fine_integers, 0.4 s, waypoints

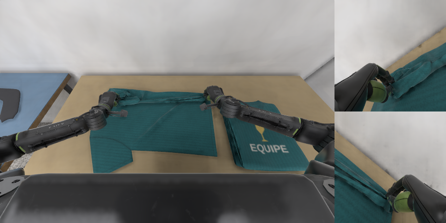R 522 -231 32, 41 2 -91, 91 8 41, 0, tips 16 55 119, 21 58 126, 4 56 126, -12 50 122, -28 52 109. L 481 282 42, 47 5 -88, -88 -9 -47, 0, tips 13 -49 120, 25 -54 125, 4 -57 126, -12 -50 122, -27 -53 110. Base. Head 0 57. Camera 91 0 547, 54 0 -84, 0 -100 0
52232,-23081,3248,19069,20706,4343,0,1610,5467,11860,2061,5788,12593,428,5617,12599,-1213,4973,12176,-2768,5210,10878,48058,28179,4174,-20372,18369,-4542,0,1320,-4877,12050,2456,-5385,12453,437,-5713,12570,-1228,-5037,12153,-2709,-5303,10956,0,0,0,5,10014

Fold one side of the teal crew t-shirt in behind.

52247,-23064,3198,19067,20706,4348,667,1478,3398,12470,2062,5696,12494,429,5801,12480,-1213,5807,12173,-2777,5865,10907,48166,28134,4086,-20366,18362,-4548,555,1475,-3526,12467,2188,-5746,12572,418,-5716,12468,-1227,-5771,12151,-2775,-6054,10953,-2,-8,-3,-6,10014
